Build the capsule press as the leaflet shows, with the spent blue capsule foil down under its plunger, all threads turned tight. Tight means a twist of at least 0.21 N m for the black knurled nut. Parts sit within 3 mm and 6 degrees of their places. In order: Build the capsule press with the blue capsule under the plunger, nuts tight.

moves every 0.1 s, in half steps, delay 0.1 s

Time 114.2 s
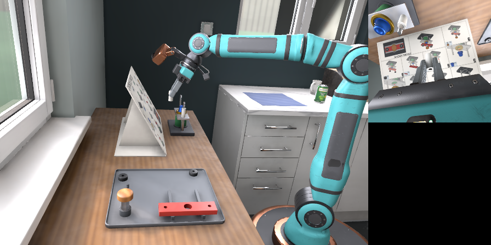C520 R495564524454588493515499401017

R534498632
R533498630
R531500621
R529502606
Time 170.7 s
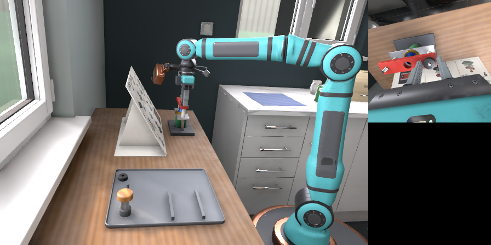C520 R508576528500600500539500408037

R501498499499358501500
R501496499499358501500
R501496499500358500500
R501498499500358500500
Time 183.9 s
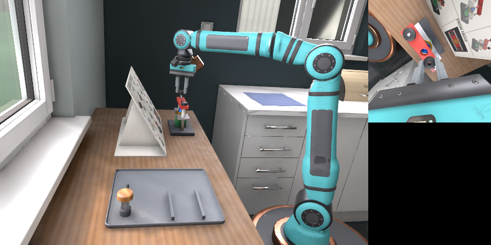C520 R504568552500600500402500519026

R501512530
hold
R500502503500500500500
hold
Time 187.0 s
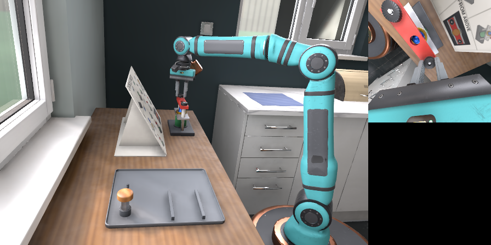C520 R504575557500600500406500533026

R503500497500616500500
R503500497500620500500
R503500497500620500500
R503500497500620500500
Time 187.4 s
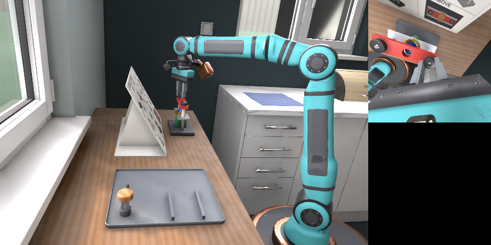C520 R504575557500600500456500590026

R501500499500620500500
R501500499500620500500
R501500499500614500511
R501500499500582500500
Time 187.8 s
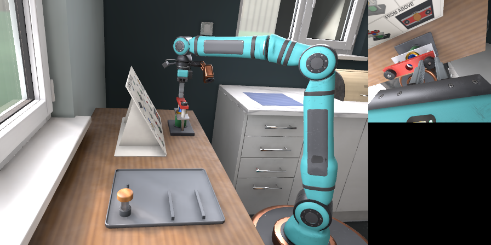C520 R504575557500600500515500599036

hold
R503496497499516501500
R503496497499496501500
R503496497500456500500
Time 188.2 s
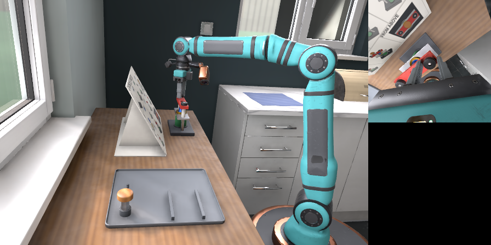C520 R504575557500600500531500595037

R501496499500410500500
R501496499500378500500
R503496500500364500500
R503498500501362501500
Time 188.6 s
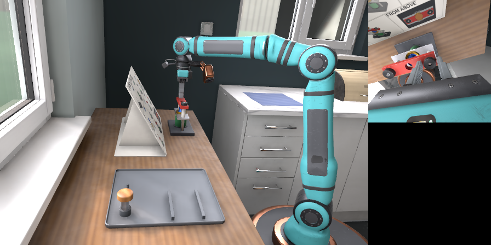C520 R504575557501600500474501596037

R501498499501360501500
R503496497501360501500
R503496497500360500500
R503496497500360500500
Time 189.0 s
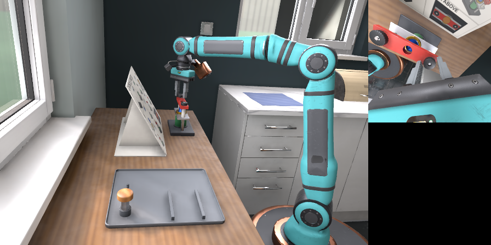C520 R504575557500600500407500537037

R501498499500360500500
R501498499501360501500
R501496499501360501500
R503496497500360503500
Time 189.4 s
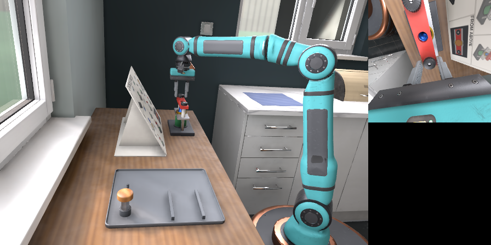C520 R504575557500600500406500467037

R503496497499360501500
R504496499499362501500
R503496500500362500500
R503496500501360501500
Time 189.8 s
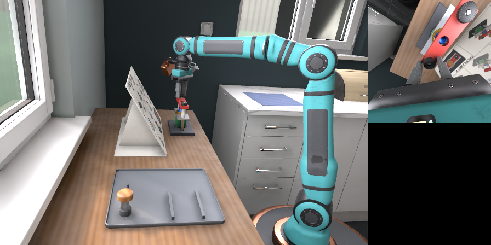C520 R504575557500600500460500408037

R501498499500360503500
R501498499499360501500
R501498499500360500500
R501496499500360500500
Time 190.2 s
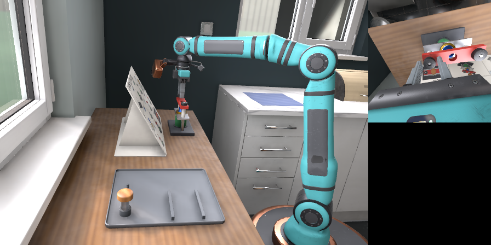C520 R504575557500600500540500408037

R503496497500360500500
R504496499500360500500
R504498499499360499500
R503498500499362499500
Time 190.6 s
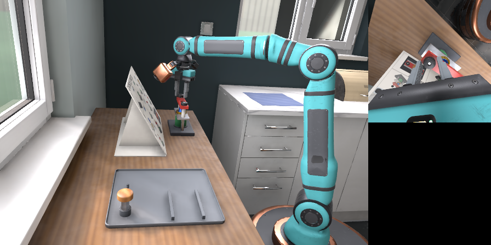C520 R504575557500600500597500477037

R501496499499368499500
R501496499500406500500
R501496499500450500500
hold
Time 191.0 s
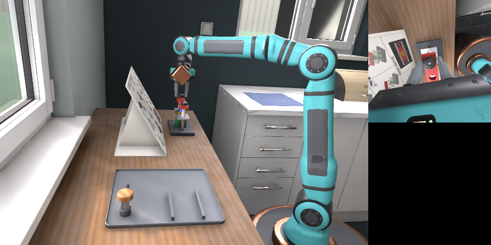C520 R504575557500600500596500527037

R501498499500496500463
hold
hold
hold
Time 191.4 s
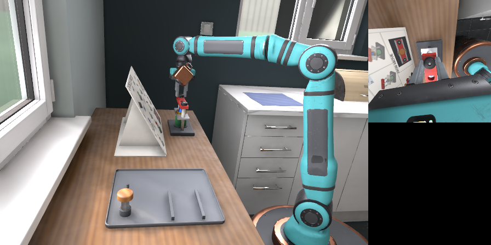C520 R504575557500600500596500529028

R503496497500508500500
R503496497500546500500
R503496497500590500500
R503496497500622500500
R503496497500634500500
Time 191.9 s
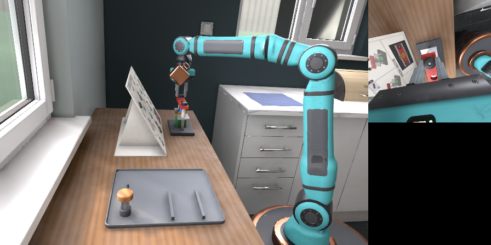C520 R504575557500600500599500488028

R503496497500638500500
R501496499500640500500
R501496499500640500500
R501496499500640500500
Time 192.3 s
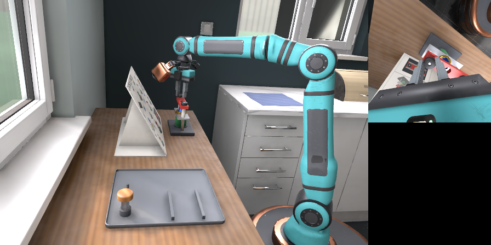C520 R504575557500600500567500426028

R501496499500640500500
R501496499500640500500
R501496499500640500500
R501496499500640500500
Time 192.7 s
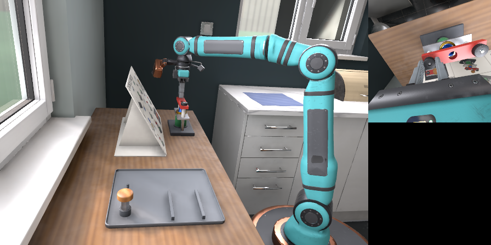C520 R504575557500600500491500400028

R501496499500640500500
R501496499500640500500
R501496499500640500500
R501496499500640500500
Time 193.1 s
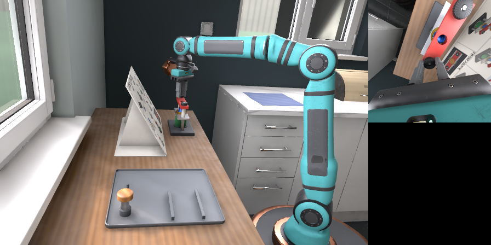C520 R504575557500600500421500439028

R501496499500640500500
R501496499500640500500
R501496499500640500500
R501496499500640500500
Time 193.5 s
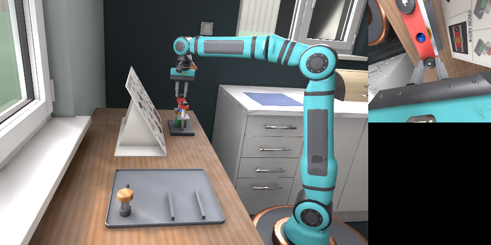C520 R504575557500600500401500516028

R501496499500640500500
R501496499500640500500
R501496499500640500500
R501496499500640500500
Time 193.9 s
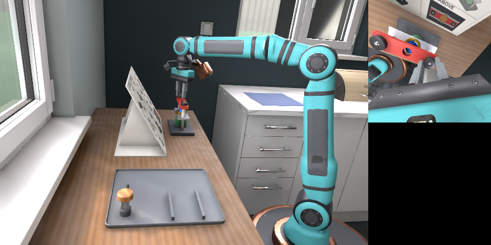C520 R504575557500600500454500589028

R501496499500638500500
R503496497500632500500
R503496497500594500500
hold
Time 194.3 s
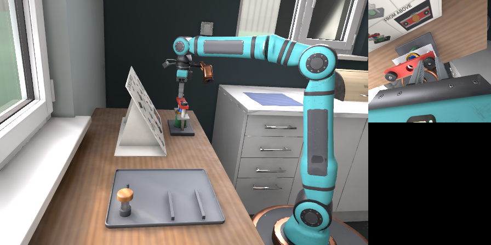C520 R504575557500600500521500598028

R503496497500518500500
hold
hold
hold
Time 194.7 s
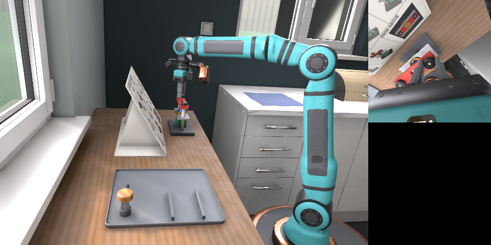C520 R504575557500600500534500594028

R503496497500500500510
R503496497500498500509
hold
R503498500
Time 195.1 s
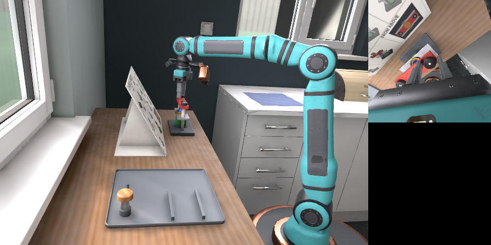C520 R504575557500600500534500594037

R503498500500476500500
R503498500500432500500
R501498499500392500500
R501498499500370500500
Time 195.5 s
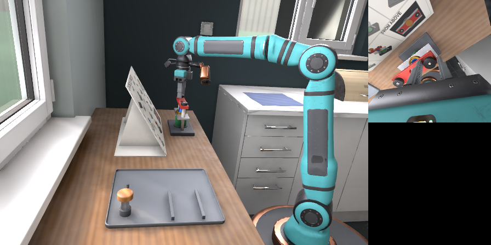C520 R504575557500600500512500599037

R501498499500362500500
R501496499500360500500
R503496497501360501500
R503496497501360501500
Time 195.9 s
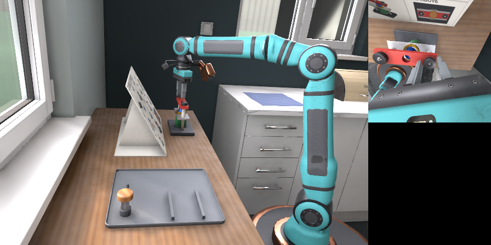C520 R504575557500600500430501571037

R503496497501360501500
R501498499501360501500
R501498499500360500500
R503498500500362500500
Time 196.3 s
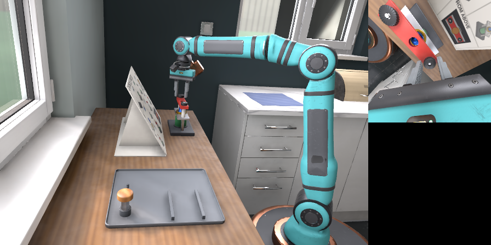C520 R504575557500600500400500507037

R504496499501362501500
R504496499500360503500
R503496497500360503500
R501498499500360500500
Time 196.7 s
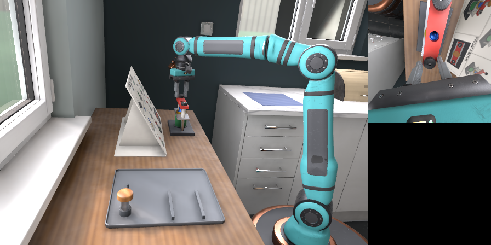C520 R504575557500600500427500432037

R501498499500360500500
R501498499500360500500
R501496499499360501500
R503496500499360501500
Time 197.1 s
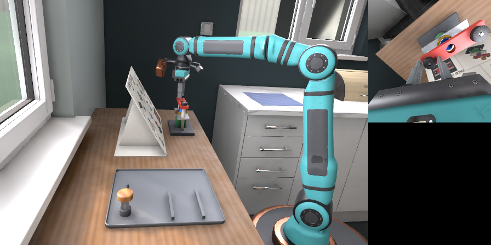C520 R504575557500600500500500400037

R504496499499362501500
R504498499500362500500
R503498497500360500500
R501498499500360500500
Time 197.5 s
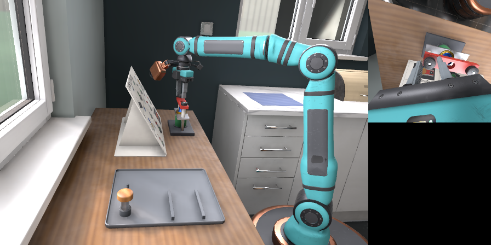C520 R504575557500600500573500432037

R501496499500360500500
R501496499500360500500
R501496499500384500500
R501498499499428499500
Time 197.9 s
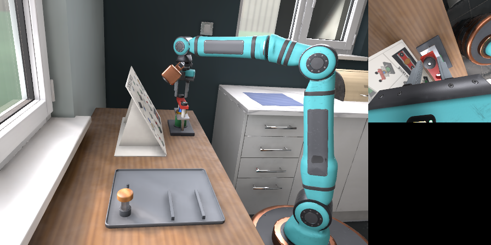C520 R504575557500600500599500515037

hold
hold
R504496499500500500463
hold
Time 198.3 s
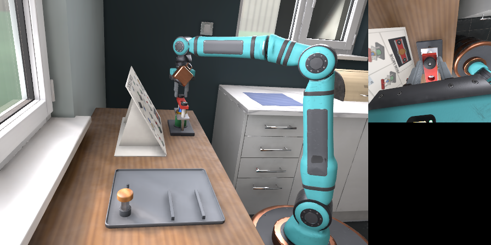C520 R504575557500600500596500529035

hold
hold
R503496497500524500500
R503496497500568500500
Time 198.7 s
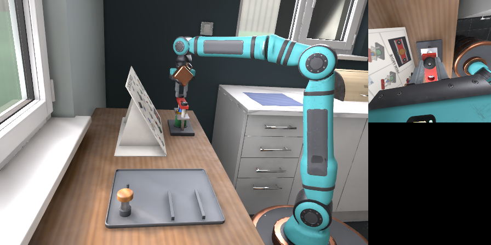C520 R504575557500600500597500526027

R503496497500608500500
R501496499500630500500
R501496499500638500500
R501496499500640500500
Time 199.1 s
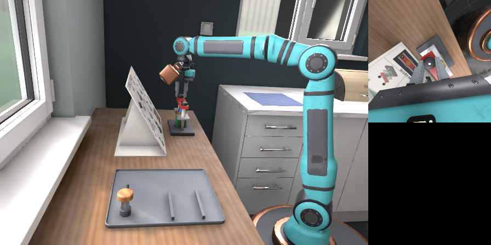C520 R504575557500600499591500459027

R501496499500640500500
R501496499500640500500
R501496499501640499500
R501496499501640499500
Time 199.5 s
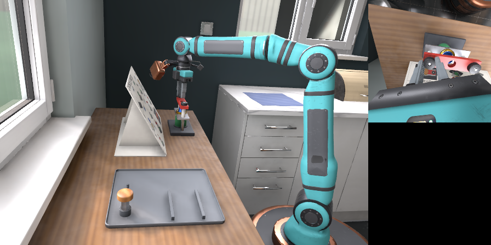C520 R504575557500600499532500405027

R501496499500640500500
R501496499500640500500
R501496499500640500500
R501496499500640500500
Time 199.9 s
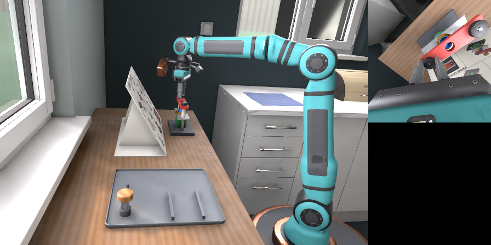C520 R504576557500600500443500418027

R501496499500640500500
R501496499500640500500
R501496499500640500500
R501496499500640500500
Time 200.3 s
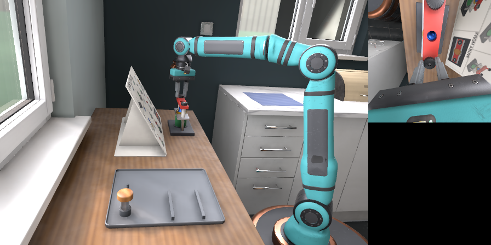C520 R504576557500600500403500475027

R501496499500640500500
R501496499500640500500
R501496499500640500500
R501496499500640500500
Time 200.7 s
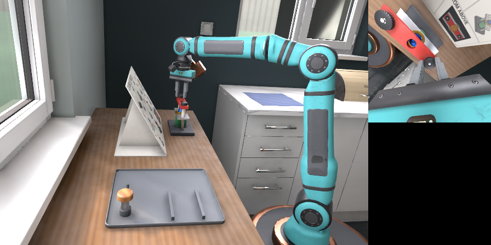C520 R504576557500600500422500563027

R501496499500640500500
R501496499500640500500
R501496499500640500500
R501496499500638500500
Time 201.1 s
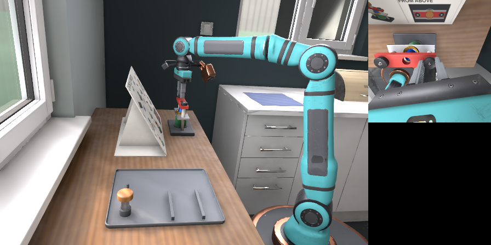C520 R504576557500600500483500599027

R501496499500614500500
R501496499500572500500
hold
hold
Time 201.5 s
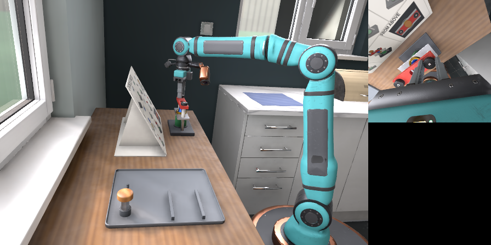C520 R504576557500600500533500594027

hold
hold
R503496497500500500510
hold
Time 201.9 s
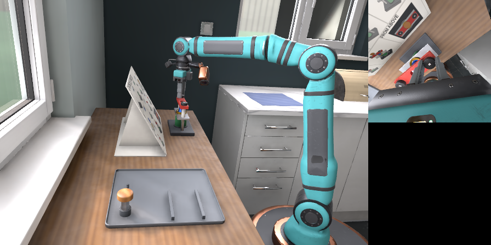C520 R504576557501600500534500594037

hold
hold
R503498500500492500500
R503498500500454500500
R501498499499410501500
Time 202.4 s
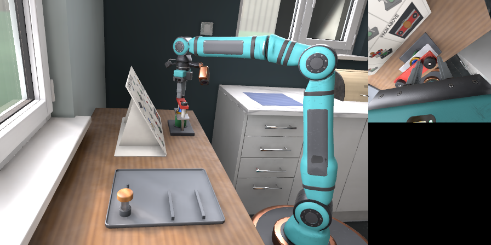C520 R504576557501600500527500596037

R501496499499378501500
R501496499500364500500
R501496499501360501500
R503498497501360501500
